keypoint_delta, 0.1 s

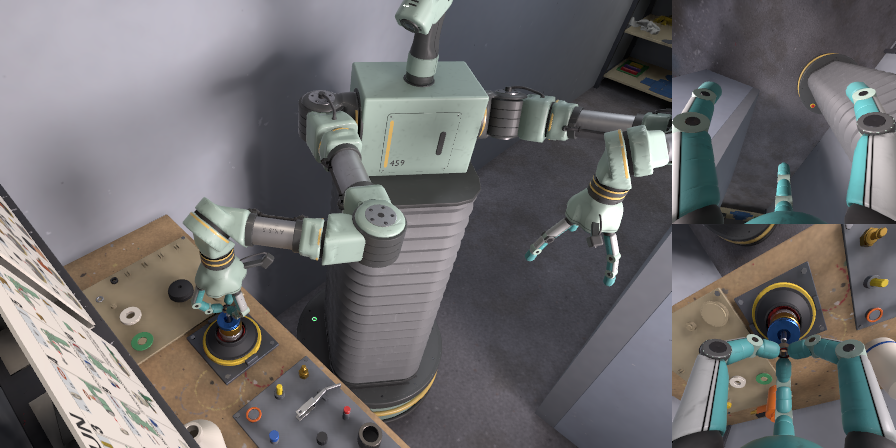R -179 808 580, 0 100 0, -16 0 -99, 12, tips 0 -14 133, 11 7 133, -12 7 133. L 494 668 637, 0 100 0, -99 0 -13, 142, tips 0 82 147, 71 -41 147, -71 -41 147. Base. Camera 929, 4 69 72, 100 -5 0

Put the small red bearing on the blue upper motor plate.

R500506500498499488502500511t500503498i494498496m506497496 L500500500500500499500500499 B500500500
